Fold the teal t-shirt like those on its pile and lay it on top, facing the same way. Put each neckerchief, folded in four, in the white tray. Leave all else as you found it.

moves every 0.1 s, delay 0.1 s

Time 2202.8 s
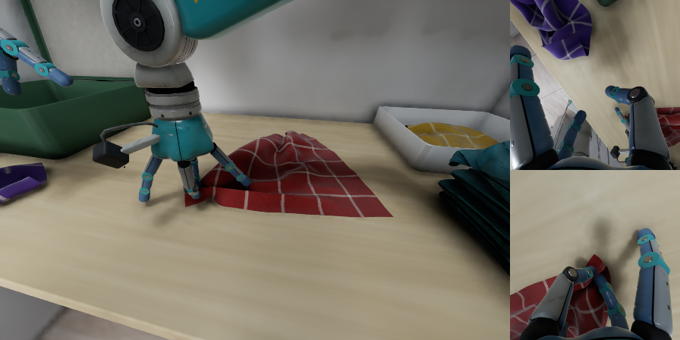C534 R476549308500600500479500598000t500494622i580500620m500506622r415500617e544469300 L419510310500600500492500600043t500529623i596500608m500472624r405500610e370446258 E495534

R501499498t500492501i509500493m500510502
R501499498t500488501i507500494m500514502r496500497
R500499498t500497500m500505501
R500499497t500490500m500511500r497500497
Rt500497500m500503500r497500497
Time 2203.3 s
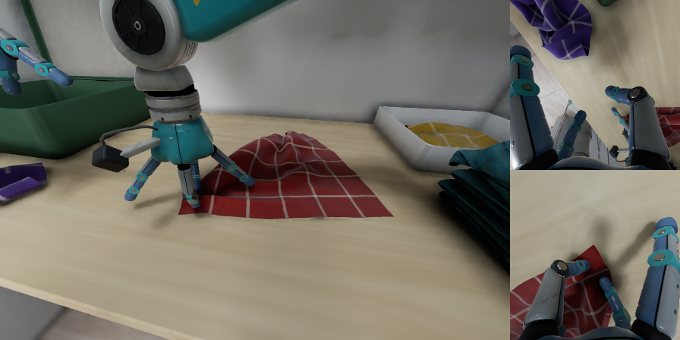C534 R476549307500600500479500598027t500480623i595500610m500520623r408500613e544469300 L419510310500600500492500600043t500529623i596500608m500472624r405500610e370446258 E495534

R501498498t500492500m500509500r497500497
Rm500506500r495500496
R500499497
hold
hold
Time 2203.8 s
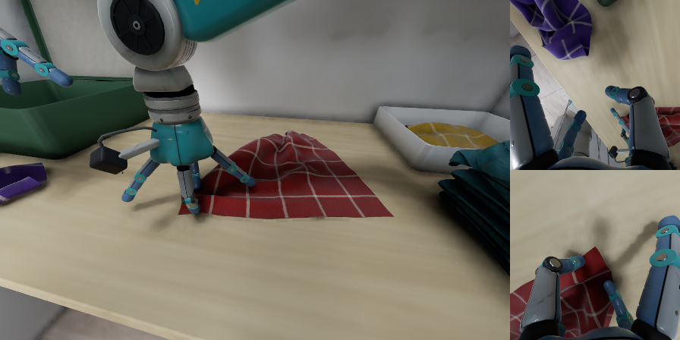C534 R476549306500600500479500598044t500471623i596500609m500529623r406500611e544469300 L419510310500600500492500600043t500529623i596500608m500472624r405500610e370446258 E495534

R500498499
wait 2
R500491499
R501483499
R502475499
R502471499
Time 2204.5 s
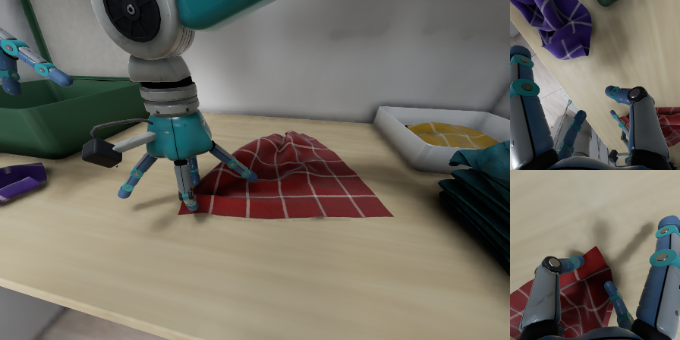C534 R476546305500600500479500598046t500470623i596500609m500530623r404500609e544467300 L419510310500600500492500600043t500529623i596500608m500472624r405500610e370446258 E495534

R505473499
R509478499500501500500
R518483499500503500500
R526485499500503500500
R533487499500503500500e530483504
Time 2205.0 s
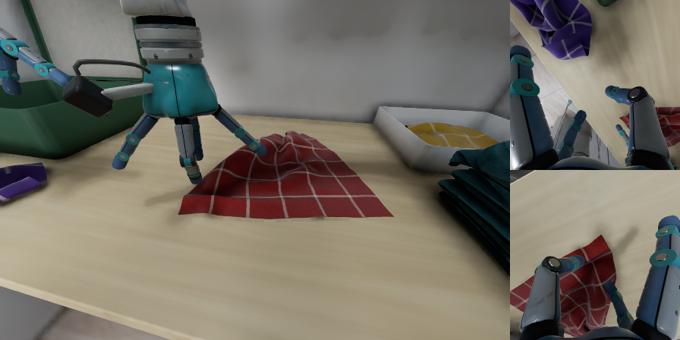C534 R481534305500600500481500598046t500470623i596500608m500530623r404500609e551458302 L419510310500600500492500600043t500529623i596500608m500472624r405500610e370446258 E495534

R539489499500503499500e535484503
R543490499500503499500
R544492499499503500500
R542495499499503500500
R540497499500503500500
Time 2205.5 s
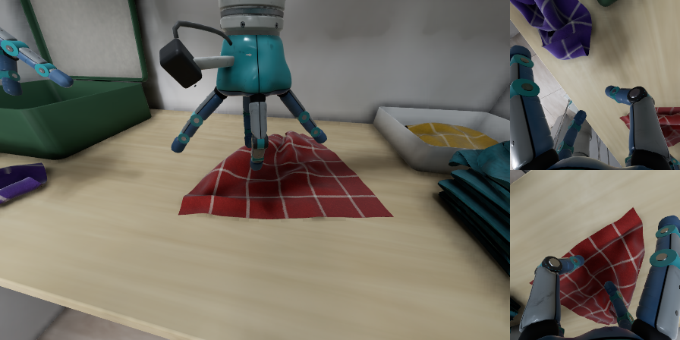C534 R502528305500600500486500599046t500470623i596500608m500530623r404500609e571451303 L419510310500600500492500600043t500529623i596500608m500472624r405500610e370446258 E495534

R538499499500503499500
R536500500500502499500
R535502500500502500500
R535504500500502500500e532497490
R535506500500502500500
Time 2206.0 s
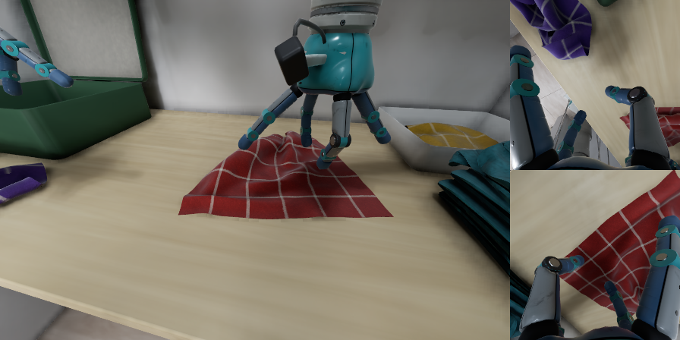C534 R523529305500600500491500600046t500470623i596500608m500530623r404500609e591450299 L419510310500600500492500600043t500529623i596500608m500472624r405500610e370446258 E495534

R534506501500502500500
R532508501500502499500 L500498499
R529508501500502499500
R522507500
R515504500500501500500
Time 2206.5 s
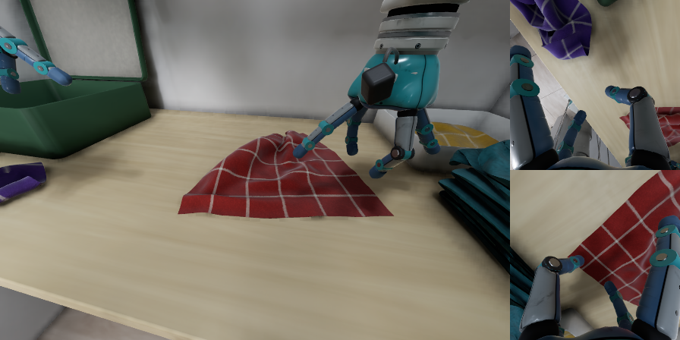C534 R541533306500600500495500600046t500470623i596500608m500530623r404500609e607450293 L419510310500600500492500600043t500529623i596500608m500472624r405500610e370445258 E495534

R508502500
R503500500
hold
hold
R500499499 L507499499t500501500m500498500
R500500499 L515500499
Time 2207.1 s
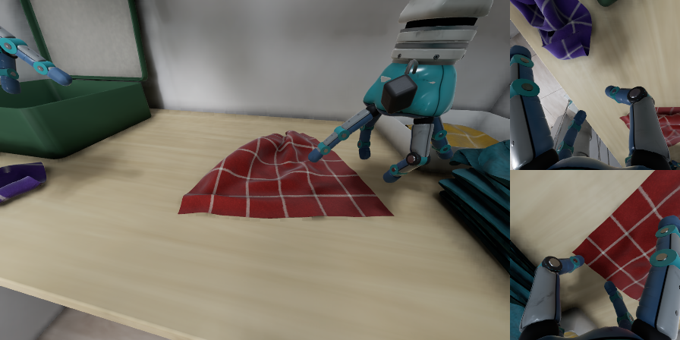C534 R546534306500600500496500600046t500470623i596500608m500530623r404500609e610451291 L419510310500600500492500600043t500529623i596500608m500472624r405500610e370445258 E495534

R501501499 L523502499
R501501500 L529504499
R502501500 L534506498500501500500
R502502500 L537508498
R502502499 L538509498
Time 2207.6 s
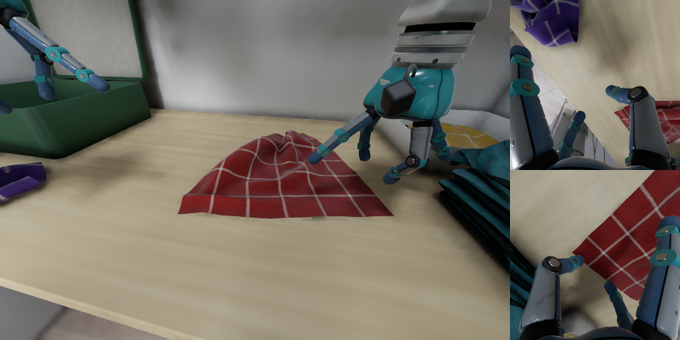C534 R546535306500600500496500600046t500470623i596500608m500530623r404500609e610452291 L432512310500600500493500600046t500529623i596500608m500470624r405500610e376446266 E495534

R501502499 L536510499
R501502499 L535511499501501500500
R501502500 L535513498
R502502500 L534514498500501499500e524507519
R502502499 L533516498e525507518
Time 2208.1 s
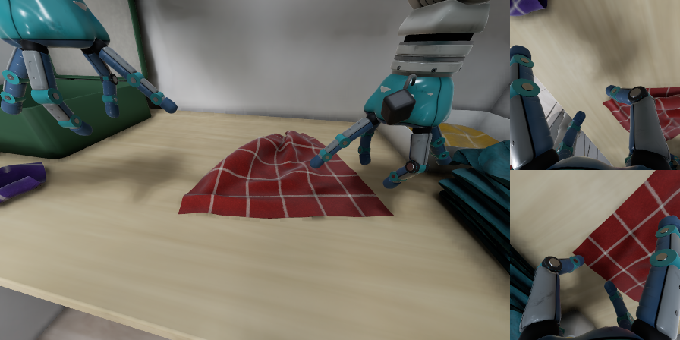C534 R547537306500600500496500600046t500470623i596500608m500530623r404500609e611453291 L452519309499600500494500600046t500530623i596500608m500470624r405500610e388450278 E495534

R502502499 L532519498500501500500
R501502500 L531521497500502500500
R501502500 L528521498
R501501499 L524519498501501500500
R501501499 L518515498
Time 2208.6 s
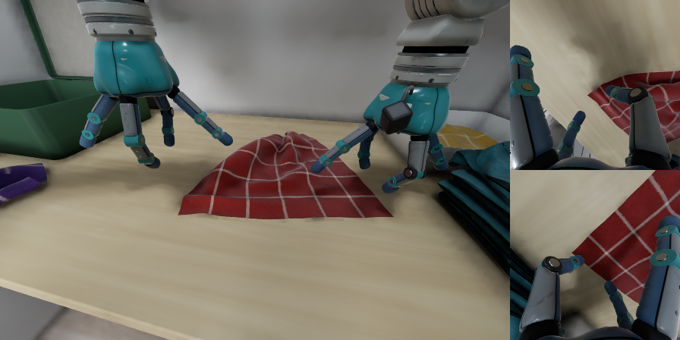C534 R547540307500600500496500600046t500470623i596500608m500530623r404500609e611454291 L469531308500600499496501600046t500530623i596500608m500470624r405500610e403456287 E495534

L513510498
L507505500
hold
hold
hold
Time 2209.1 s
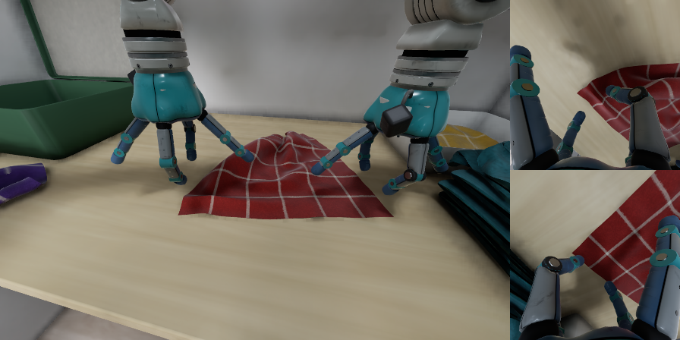C534 R548540307500600500496500600046t500470623i596500608m500530623r404500609e611454291 L475536308500600500497500600046t500530623i596500608m500470624r405500610e409460290 E495534

R501501499 L500501499500502500500
R501504499 L502505500500504500500
R501507499 L503510501500505500500
R501509500 L503513502500506500500
R500511500 L503516502500506500500
R500512499 L502518501499506500500
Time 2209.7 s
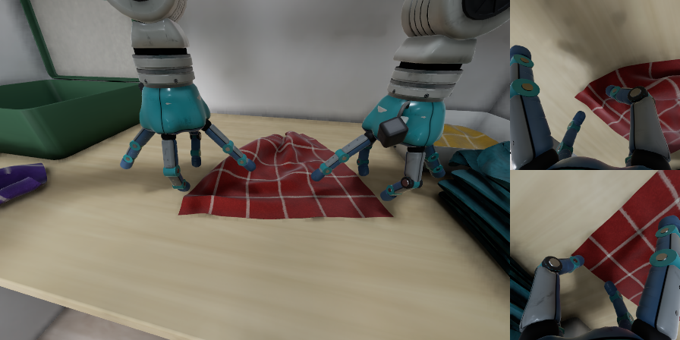C534 R548544307500600500496500600046t500470623i596500608m500530623r404500609e611457292 L476540309500600500504500600046t500530623i596500608m500470624r405500610e410463290 E495534

R500511499 L501517500499504500500
R500510499501500500500 L501515499499502500500
R501509499r501500501 L501511499499501500500
R501506499 L501507499
Rr502500502 L500503499
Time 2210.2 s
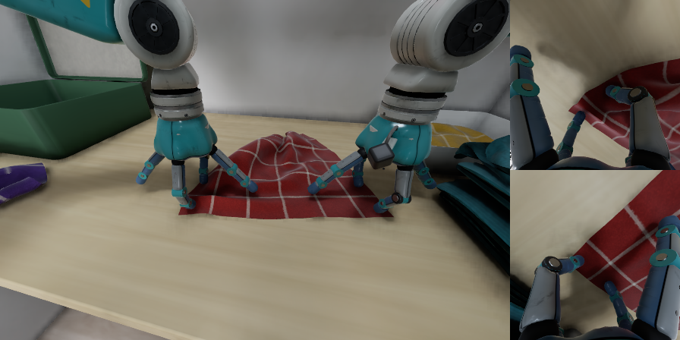C534 R548550307501600500495500600046t500470623i596500608m500530623r402500607e610460293 L477550309500600498511502599046t500530623i596500608m500470624r405500610e412469291 E495534

R502502499e501500499
R502502499e501500499 Lm500501500
Rr503500503e504502498
Rr504500503
Lt500501501
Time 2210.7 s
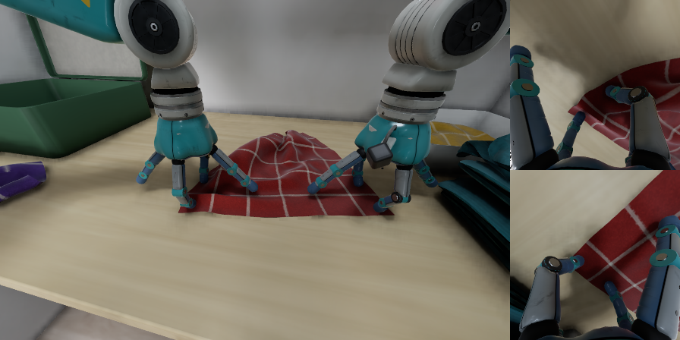C534 R548549307502600501495500600046t500471623i596500608m500530623r401500606e609459294 L477549309500600498511502599046t500529623i596500608m500470623r405500610e412469291 E495534

hold
Rt500505500m500495500r503500503 Lt500496501m500505500
hold
Rt500505500m500495500 Lt500495500m500505500
Rt500505500m500495500 Lt500494500m500505500
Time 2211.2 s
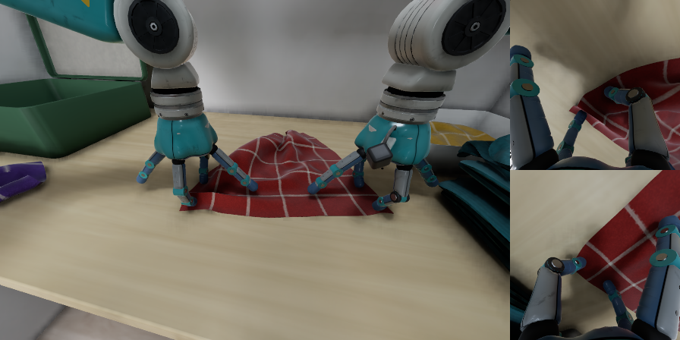C534 R548549307502600501495500600038t500475623i596500608m500526623r401500605e609459294 L477549309500600499511501599039t500526623i596500608m500474623r405500610e412469291 E495534

Rt500505500m500495500 Lt500495500m500505500
Rt500504500m500495500 Lt500495500m500505500
Rt500504500m500495500 Lt500495500m500505500
Rt500504500m500495500 Lt500496500m500505500
Rt500504500m500495500 Lt500496500m500505500
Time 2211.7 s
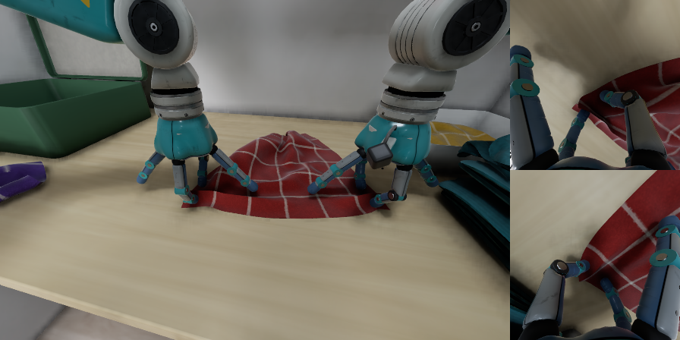C534 R548549307502600501495499600025t500481623i596500608m500520623r401500605e609459294 L477549309500600499511501599024t500518623i596500608m500480623r405500610e412469291 E495534

Rt500504500m500495500 Lt500496500m500505500
Rt500504500m500495500 L500502499m500504500
Rt500504500m500495500 Lt500497501m500504501
Rt500504500m500495500 Lt500497501m500504501
Rt500504500m500495500 Lt500497501m500504501
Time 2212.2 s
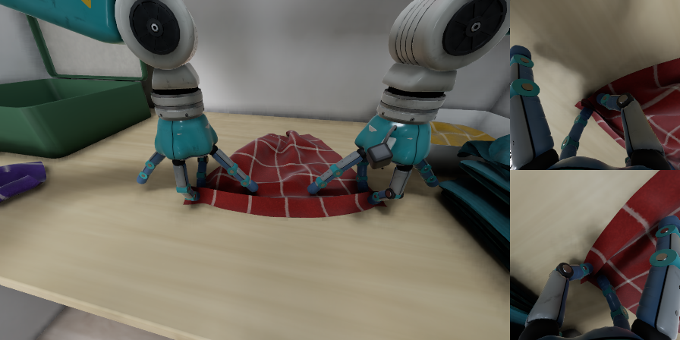C534 R548549307502600501495499600012t500487623i596500608m500513623r401500605e609459294 L477549309500600498511502599011t500512623i596500608m500487623r405500610e412469291 E495534

Rt500504500m500495500 Lt500496500m500505500
Rt500505500m500494500 Lt500496500m500505500
Rt500505500m500494500 Lt500495500m500505500
Rt500506499m500499499 Lt500496498i500500501m500507497
Rt500508496m500489494r503500503 Lt500484490i498500502m500523484r501500501
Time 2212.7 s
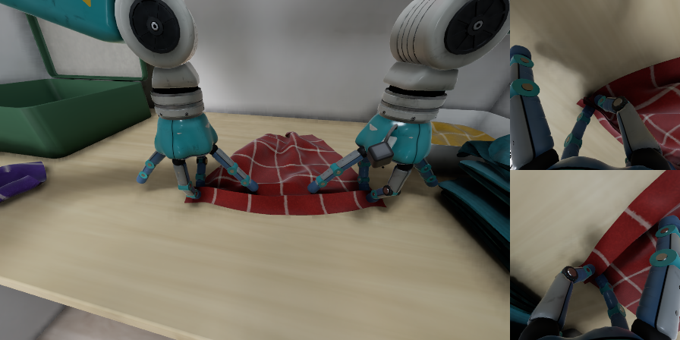C534 R548549307501600501496499600005t500491624i596500608m500509625r401500606e609459294 L477549309500600498511502599003t500508624i596500608m500491624r405500610e412469291 E495534

Rt500518488i497500503m500473482r505500504 Lt500475481i495500504m500535470r503500503
Rt500524481i495500504m500464469 Lt500474479i495500504m500536466r506500505
Rt500526478i495500504m500463465r505500505 Li495500504r507500505
Ri495500504m500464466r506500505 Li495500504r506500505
Ri495500504r505500505 Li495500504r505500503
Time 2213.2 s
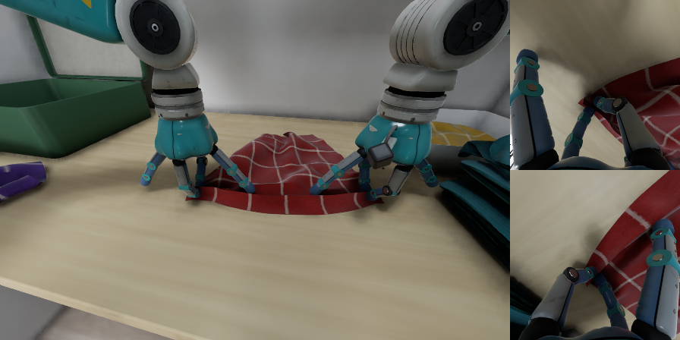C534 R548549307502600501495500600000t500495622i591500612m500506622r401500606e609459294 L477549309500600498511502599000t500506622i591500613m500494622r412500615e412469291 E495534

Ri494500504 Li494500504r505500503
Rt500525479i494500504r505500504 Li494500504r505500503
Ri494500504r505500504 Li494500503r505500503
Ri494500503r505500504 Li494500503r505500503
Ri494500503r505500504 Li494500503
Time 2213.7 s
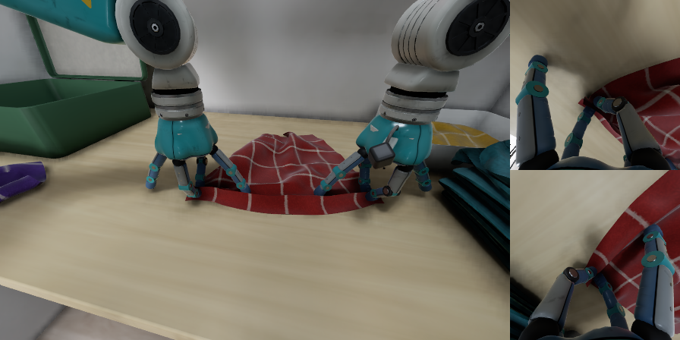C534 R548549307500600501496499600000t500495622i584500618m500506622r409500613e610459293 L477549309500600498511502599000t500506622i582500618m500494622r419500619e412469291 E495534

Ri495500503r506500504 Li495500503
Ri495500502r506500504 Li495500502
Ri496500502r505500503
Rr505500503
hold
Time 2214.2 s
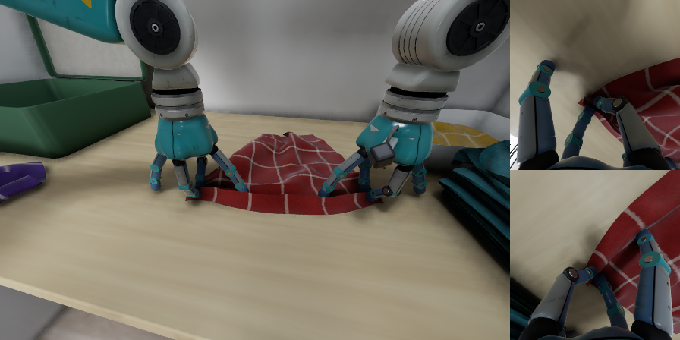C534 R548549307500600501496499600000t500495622i576500622m500506622r416500618e610459293 L477549309500600498511502599000t500506622i575500622m500494622r421500621e412469291 E495534

Rr504500502
hold
Rr502500501
Rr502500501
Rr502500501
hold
hold
Rr501500500
hold
Rr502500500
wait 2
R501496499 L499496498
R500489499 L499489499e501490500
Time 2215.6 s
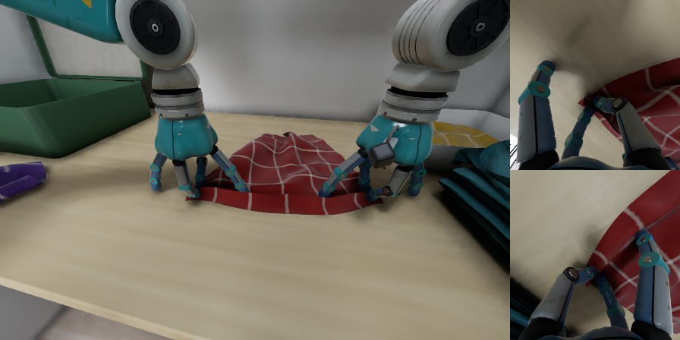C534 R548549307500600501496499600000t500495622i576500622m500506622r425500622e610459293 L477549309500600498511502599000t500506622i575500622m500494622r421500621e412469291 E495534

R498480501t500524481m500467470 L500481500501500500500e498484499
R497473501t500522484i499500500m500469474r500500501 L499474500502500500500e495484498
R496470502t500516489i497500501m500477483r502500501 L498470501502499500500e495483498
R495468504t500513492i498500501m500481488r502500501 L497468503502499500500
R494468505501500500500i500500501r501500500 L496468504502499500500
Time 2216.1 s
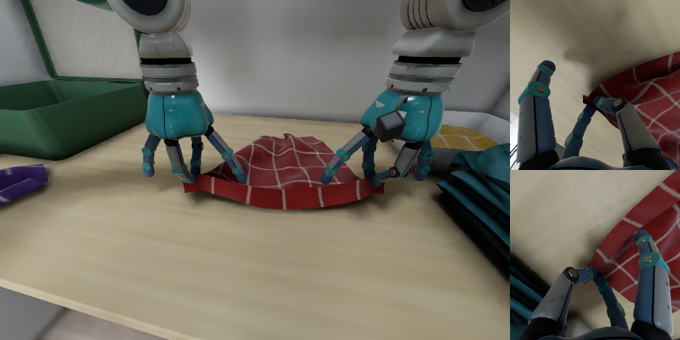C534 R547540308500600501496499600000t500494623i574500622m500506622r425500622e610454292 L476540310500600500510500599000t500506622i575500622m500494622r421500621e411462290 E495534

R492468508503499500500i501500500r499500500 L494468506503499500500
R490469510503499500500 L491469508503499500500
R489469512503499501500i501500499 L489470509502499501500
R488471514503499500500e492484500 L488470511503499501500
R488471515503499500500 L488471511503499500500
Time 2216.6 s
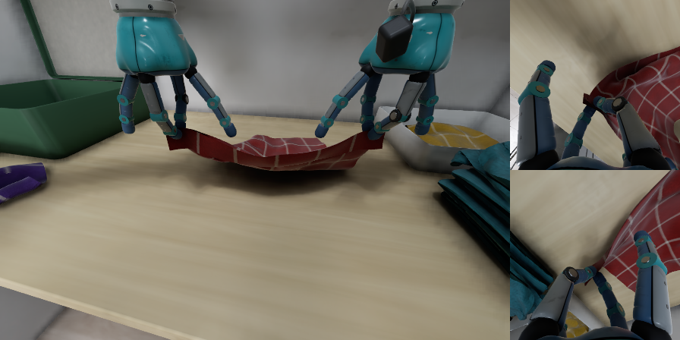C534 R542522313500600505494495600000t500494623i574500623m500505623r425500622e609445291 L472523314499600505509495600000t500506622i575500622m500494622r421500621e406452288 E495534

R487471516503499500500 L488471512503499500500
R488473516503498500500 L487472512503499500500
R488473516503499500500 L488472513504499500500
R488473516504499500500 L488473514504498500500
R488474517505499501500 L488474514505499501500
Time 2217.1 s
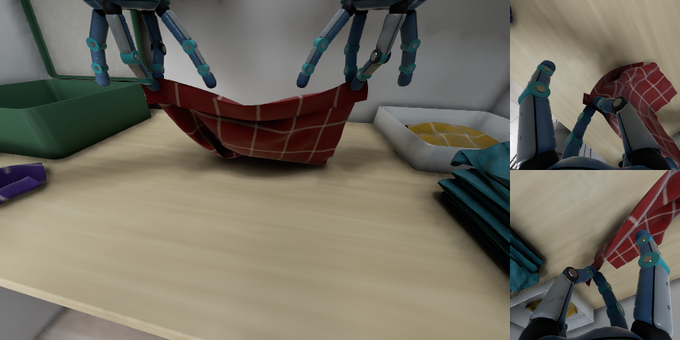C534 R536508322500599510492490599000t500494623i575500622m500505622r425500622e602439292 L466508321499599511507489599000t500506622i575500622m500494622r421500621e401445284 E495534

R488474517506499501500 L488474515505499501500
R487474518506499500500 L488474516505499500500
R487475519505499500500 L487475517505499500500
R487476521505499500500e485490501 L487476518505499500500
R488477521506499500500 L488477519506499501500
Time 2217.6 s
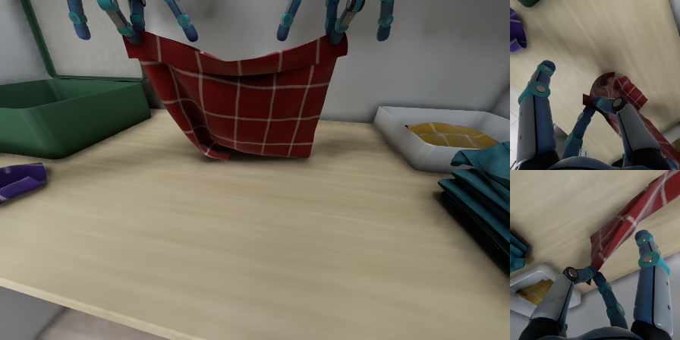C534 R529494333499598520490480598000t500494623i575500622m500505622r425500622e596434293 L459494331499598520504480598000t500506622i575500622m500494622r421500621e399440281 E495534

R488478521506499500500 L487478520506499501500
R488479522506500501500 L487478520505499500500
R488480523506500501500 L488479520506499500500
R488480523506499500500 L488481520507499501500
R488482523507499500500 L488482521507499501500
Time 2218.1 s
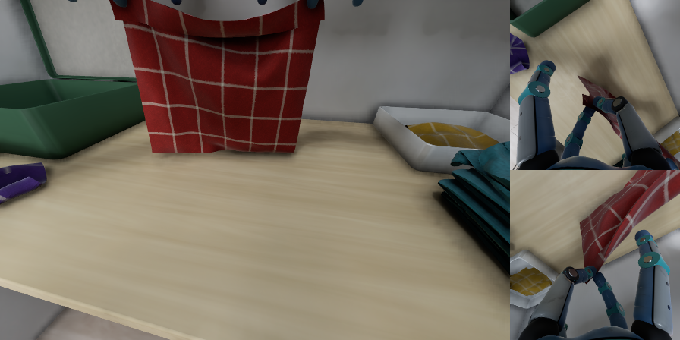C534 R522483346498595530490470595000t500494623i575500622m500505622r425500622e587431294 L452483343498595530503470595000t500506622i575500622m500494623r421500621e398436279 E495534

R488483524508499500500 L488482522508499500500
R488484525508498500500 L489484522508499500500
R488484525508498500500 L489485522508499500500
R489486524508499500500 L490486521507499500500
R491488522507499500500 L491488519506499500500
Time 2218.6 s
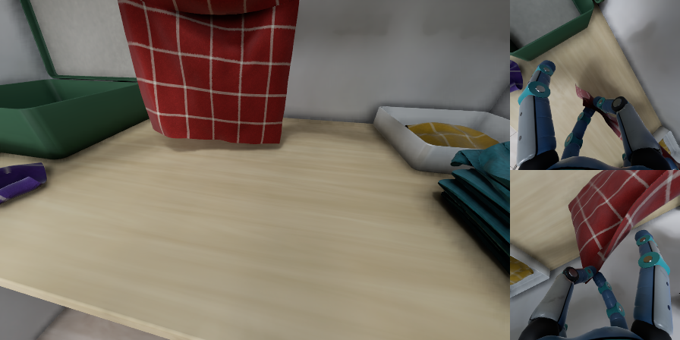C534 R515474360497591542487458590000t500494623i575500622m500505622r425500622e576431296 L446474356497590543501457590000t500506622i575500622m500493623r421500621e399435279 E495534

R493491518505499500500 L493491515505499501500
R495494512504500500500 L495493510504500501500
R498496505 L497495505503500500500
R500497501
hold
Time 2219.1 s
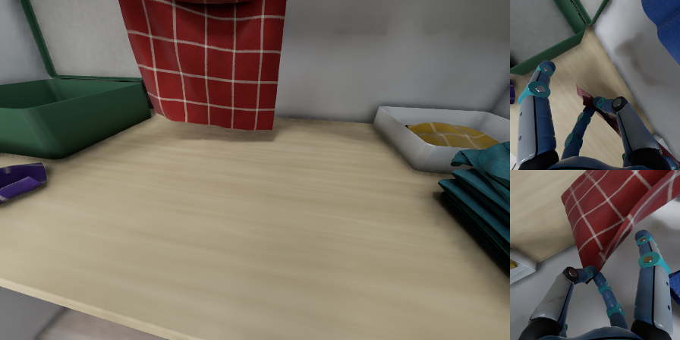C534 R512470369497587549486451586000t500494623i575500622m500505622r425500622e569432296 L442470363496586550500450587000t500506622i575500622m500493623r421500621e401436280 E495534

hold
hold
E504494
E516474
E530453
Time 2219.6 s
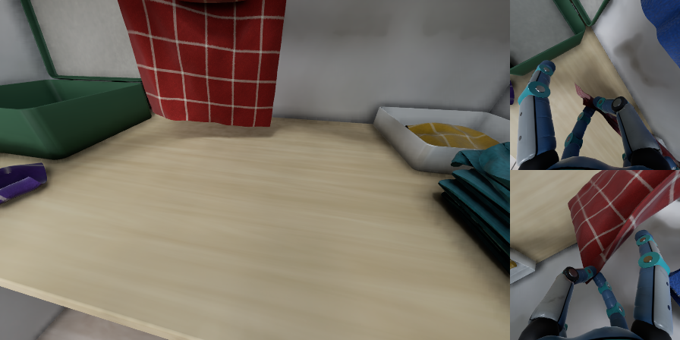C534 R512470369497587550486451586000t500494623i575500622m500505622r425500622e569432296 L442470364496586550500450586000t500505622i575500622m500493623r421500621e401436280 E495534

E536443
E529455
hold
hold
hold
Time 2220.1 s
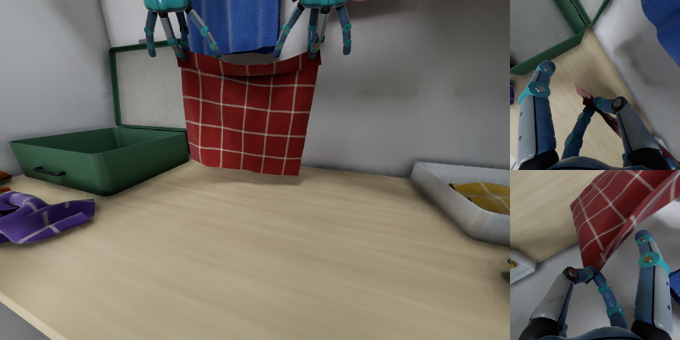C520 R532476365504587549499451587000t500494623i575500622m500505622r425500622e579437284 L463475369503586550513450585000t500505622i575500622m500493623r421500621e409441292 E504521

hold
hold
hold
hold
hold
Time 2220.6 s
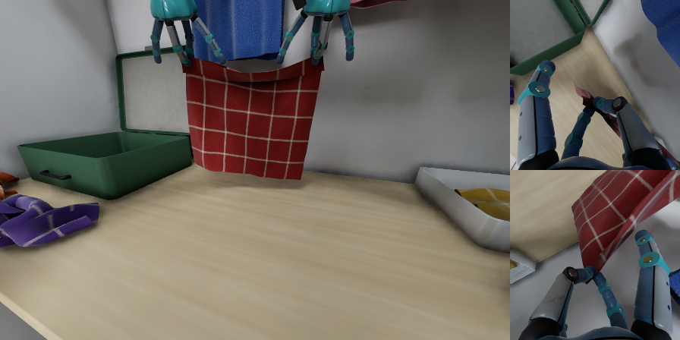C520 R534476364504587549499451587000t500494623i575500622m500505622r425500622e579437284 L464476369504586550513450585000t500505622i575500622m500493623r421500621e410441293 E504520

hold
hold
hold
hold
hold
